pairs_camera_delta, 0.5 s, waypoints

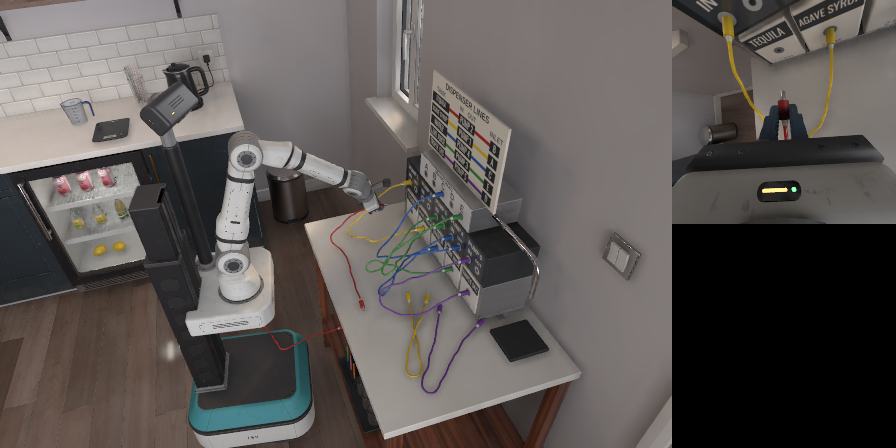R 157 -68 1748, 43 29 85, 27 86 -43, 14. Base. Camera 1997, -6 -78 -63

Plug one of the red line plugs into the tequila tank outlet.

position x=+77 y=+27 z=+99 rotation rx=+11.0 ry=-2.1 rz=+2.2 grip=-14 | base forward=+0 left=+0 turn_left=+0.0
